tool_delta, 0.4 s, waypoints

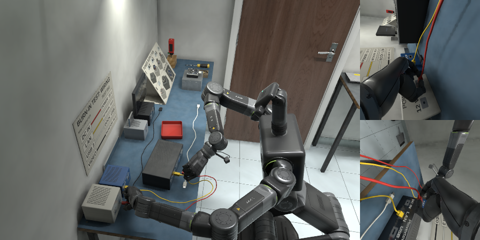R 41 1009 872, -68 71 18, -25 1 -97, 2, tips 18 34 106, 19 57 108, 7 46 63, -10 43 55, -22 42 51. L -222 1076 759, -70 71 11, -15 0 -99, 2, tips 18 -34 107, 18 -56 108, 7 -46 62, -10 -43 55, -22 -42 50. Base. Camera 1112, 1 62 78, 100 -2 0

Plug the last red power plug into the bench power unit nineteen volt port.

R500499500500500500498t501510494i502491494m500499500r500499500l501500500 L499501499500500500498t501488494i502511493m500500500r499501500l500501500 B499501500
